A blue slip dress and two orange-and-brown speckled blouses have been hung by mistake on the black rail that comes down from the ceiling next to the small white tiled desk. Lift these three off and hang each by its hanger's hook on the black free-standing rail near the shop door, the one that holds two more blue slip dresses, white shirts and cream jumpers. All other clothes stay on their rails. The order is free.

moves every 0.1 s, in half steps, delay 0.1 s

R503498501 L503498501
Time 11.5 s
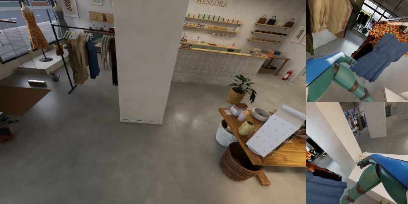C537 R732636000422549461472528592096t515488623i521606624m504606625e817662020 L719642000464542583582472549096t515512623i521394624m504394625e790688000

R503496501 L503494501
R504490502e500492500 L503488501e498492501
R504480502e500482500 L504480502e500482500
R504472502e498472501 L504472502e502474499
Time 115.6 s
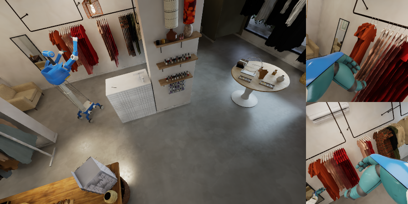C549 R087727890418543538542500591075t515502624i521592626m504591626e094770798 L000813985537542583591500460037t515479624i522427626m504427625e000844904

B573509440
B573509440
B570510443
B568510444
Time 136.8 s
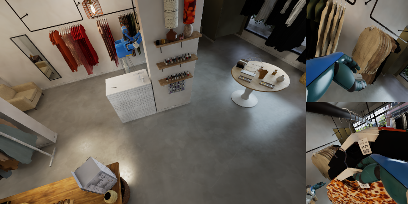C549 R440763974477542587597500526008t516552621i522574625m504575625e380780866 L426812999587542525527500404037t515479624i522427626m504427625e330844999

hold
hold
B499500500
B497500500
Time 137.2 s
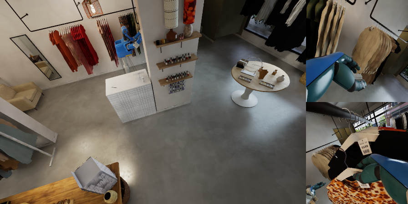C549 R440763974477542587597500526008t516552621i522574625m504575625e380780866 L426813999587542525527500404037t515479624i522427626m504427625e330844999

B493500500
B489500500
B486500500
Rt507522487i498478494m501491497 B483500500
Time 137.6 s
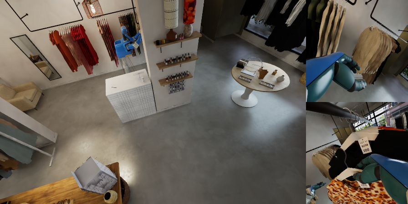C549 R437763973476542587597500526008t516552621i522574625m504575625e376780865 L422813999587542525527500404037t515479624i522427626m504427625e326844999

B479500500
B475500500
B471500500
B468500501
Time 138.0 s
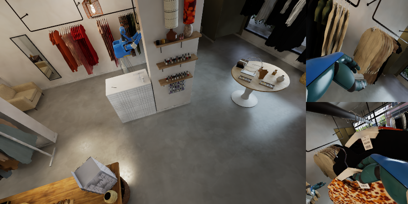C549 R428763971476542587597500526007t516552622i520574625m504575624e369780863 L413813999587542525527500404037t515479624i522427626m504427625e319844999

B465500501
B462501500
B459501500
B456500500
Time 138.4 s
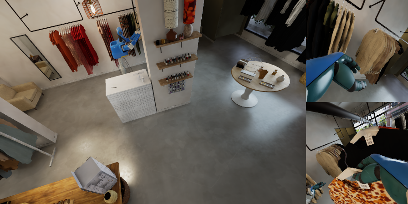C549 R413763967476542587597500526007t516552622i520574625m504574624e354780860 L398813999587542525527500404037t515479624i522427626m504427625e304844999

B453500500
B450500500
B447500500
B444500501
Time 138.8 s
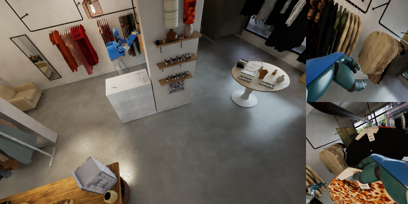C549 R392763962476542587597500526007t516552622i520574625m504574624e335780855 L378813999587542525527500404037t515479624i522427626m504427625e284844999

B442500501
Rt505522487 B440500500
B438501500
B436501501
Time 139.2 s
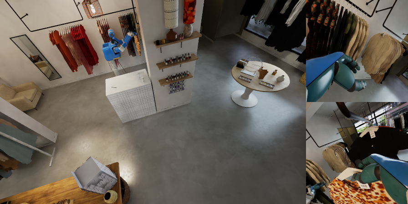C549 R364763955476542587596500526007t516552622i520574625m504574624e304780847 L349812999587542525527500404037t515479624i522427626m504427625e253844999

B433500501
B432500500
B430501500
B429501500
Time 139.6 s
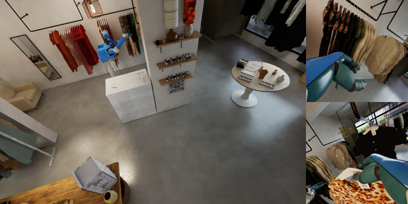C549 R336763948476542587596500526008t516552622i520574625m504574624e275780839 L320813999587542525527500404037t515479624i522427626m504427625e224844999

B428500501
B426500501
B425500500
R493496498 B425500500
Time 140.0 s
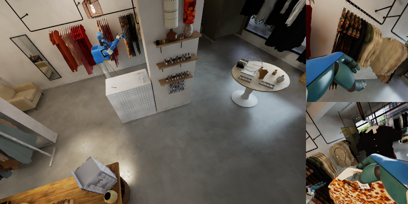C549 R309763941476542587596500527008t516552622i520574625m504574624e253780834 L293813999587542525528500404037t515479624i522427626m504427625e201844999

B424500501
B423501501
B424501500
B424500500
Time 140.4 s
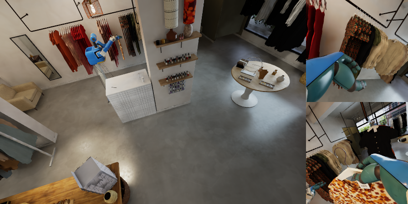C549 R272763931476542587596500527007t516552622i520574625m504574624e213780823 L257812999587542525528500404037t515479624i522427626m504427625e161844999

B423500501
B424500501
B425501500
B425500500
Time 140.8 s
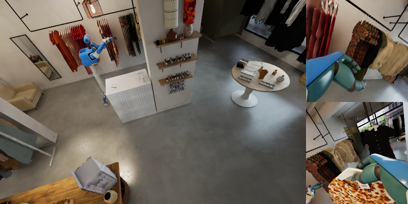C549 R240763923476542587596500527007t516552622i520574625m504574624e181780815 L224812999587542525528500404037t515479624i522427626m504427625e129844999

B425500500
B427500501
Rt504522488 B428501501
B429501500
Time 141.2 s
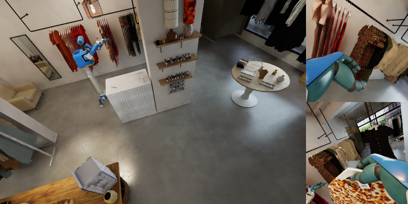C549 R209763915476542587596500527007t516552622i520574625m504574624e150780806 L193812999587542526528500404037t515479624i522427626m504427625e098844999

B431500500
B433500501
B434500501
B435501500
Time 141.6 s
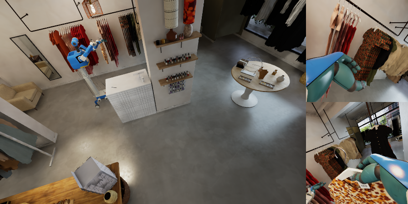C549 R180763907475542587596500527008t515551622i520573625m504574624e122780799 L164813999587542526528500404037t515479624i522427626m504427625e069844999

B439500500
B440500500
B443500500
B445501501
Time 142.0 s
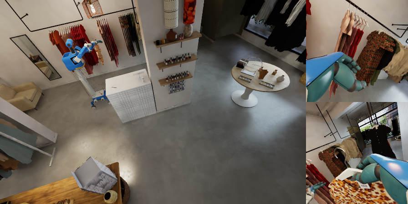C549 R158763901476542587596500527008t515551622i520573625m504574624e102780794 L142812999587542526528500404037t515479624i522427626m504427625e050844999

B448500501
B451500500
B453500500
B457501500
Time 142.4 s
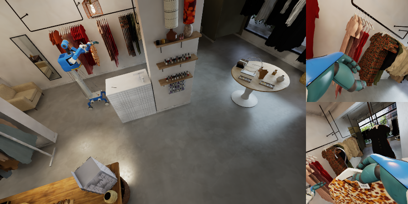C549 R134763895475542587596500527008t515551622i520573625m504574624e076780786 L117812999587542526528500404037t515479624i522427626m504427625e022844999

B459500500
B462500500
B466500501
B470500500
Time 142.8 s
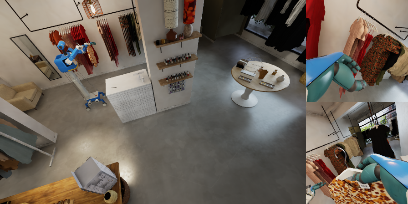C549 R119763891475542587596500527008t515551622i520573625m504574624e063780783 L103812999587542526528500404037t515479624i522427626m504427625e010844999

B472500500
Rt506523487i501479494m499493498 B476500500
B480500500
B483500500
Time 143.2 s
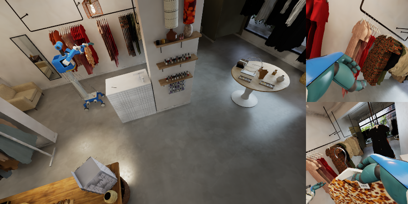C549 R107763888475542587596500527008t516551622i521573625m503574624e049780779 L091812999587542526528500404037t515479624i522427626m504427625e000844999

B486500500
B490500500
B494500500
hold
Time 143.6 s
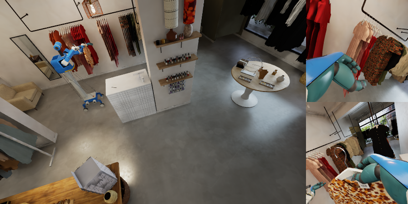C549 R103763886475542587596500527008t516551622i521573625m503574624e045780778 L086812999587542526528500404037t515479624i522427626m504427625e000844999

B500499500
B501496500
B502491499
B503487498
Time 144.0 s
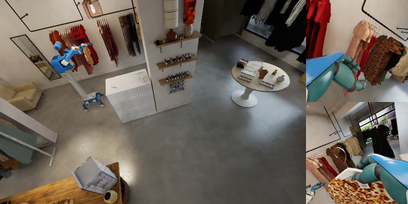C549 R104763886475543587596500527008t516551622i521573625m503574624e045780776 L088813999587542526528500404037t515479624i522427626m504427625e000844999

B504483497
B505480496
Rt505524487i499478493m501492498 B505476496
B506472496
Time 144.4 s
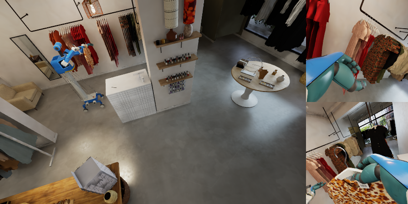C549 R108763876476543587596500526008t516551622i522573625m503574624e048780767 L093813999587542525527500404037t515479624i522427626m504427625e000844998

B507469495
B508466494
B508463494
B509459493
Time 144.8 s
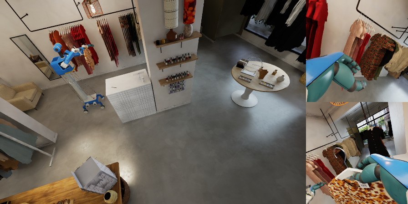C549 R114763862478543588597500525008t516551622i521573625m504574624e052780757 L101813996588542524526500403037t515479624i522427626m504427625e005844988

B510455492
B511453492
B511450492
B511447491
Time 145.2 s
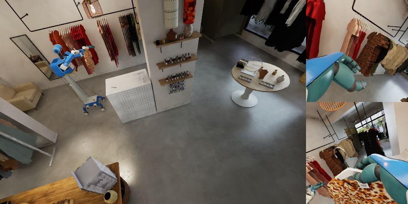C549 R124763838480543588597500522008t516551622i521573625m504574624e060780732 L115813972588542521523500403037t515479624i522427626m504427625e019844964

B512444490
B513442490
B513440490
B514437490
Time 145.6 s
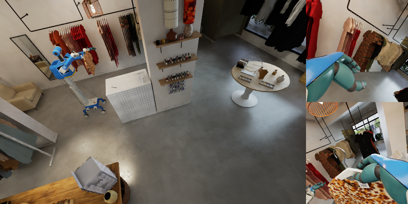C549 R135763810483543589598500519008t516551622i521573625m504574624e067780706 L129813944589542519520500402037t515479624i522427626m504427625e034844940

B514435489
B514433489
B515433489
B516430488
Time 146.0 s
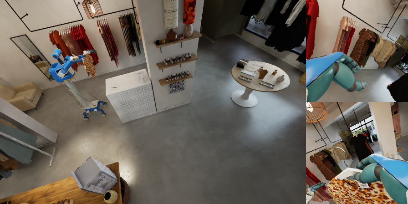C549 R146763778485543589599500516008t516551622i521573625m504575624e075780676 L145813912589542516517500401037t515479624i522427626m504427625e049844911

B515429488
B515428488
B516427487
B516426487
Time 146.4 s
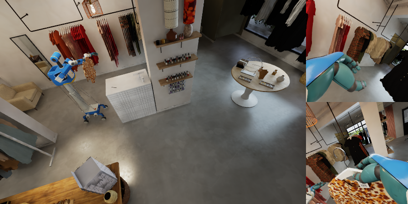C549 R156763747488543590599500513008t516551622i521573625m504575624e081780652 L159813881590542513514500401037t515479624i522427626m504427625e061844887

B516426488
B516426488
B516427487
B516425487
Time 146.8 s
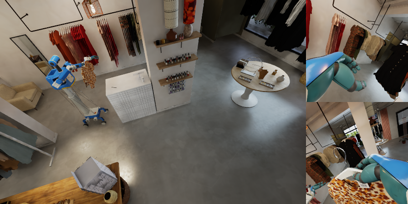C549 R167763705492542590600500509008t516551622i521573625m504575624e089780610 L176812839590542509510500400037t515479624i522427626m504427625e080844846

B516426488
B516426488
B516428488
B515428488
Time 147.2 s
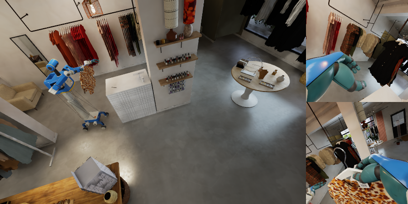C549 R174763673495543590600500505008t516551622i521573625m504575624e093780584 L188813806591542506506500400037t515479624i522427626m504427625e091844820

B515429488
B515430488
B515432488
B514433488
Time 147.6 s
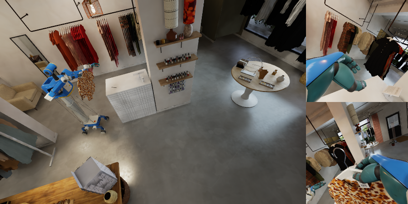C549 R181763637499542591600500502008t516551622i521573625m504575624e096780551 L200812770591542503503500400037t515479624i522427626m504427625e103844787

B514434489
Rt506525486 B514437490
B513440490
B513442490
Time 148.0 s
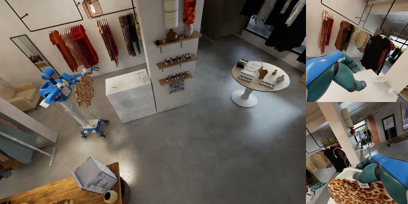C549 R186763603502542591600500498008t516551622i521573625m504575624e099780521 L209812736591542500499501400037t515479624i522427626m504427625e113844756

B513444491
B512447491
B510450491
B510453492
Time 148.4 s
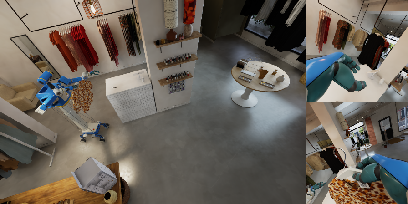C549 R190763575504542591600500496008t516551622i521573625m504575624e100780494 L217812706591542497497501400037t515479624i522427626m504427625e121844730

B510456493
B509459493
B508462493
B508465494
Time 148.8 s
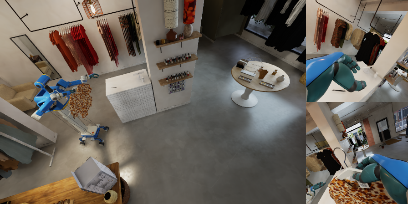C549 R192763553506542590600500493008t516551622i521573625m504575624e100780474 L222812684591542495494501400037t515479624i522427626m504427625e127844708

B507468495
B506472495
B506476496
B505480497
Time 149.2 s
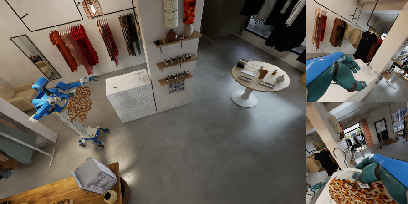C549 R193763537508542590600500492008t516551622i521573625m504575624e100780459 L225812667591542494493501400037t515479624i522427626m504427625e131844693

B504483497
B503487497
B502491498
B501495499
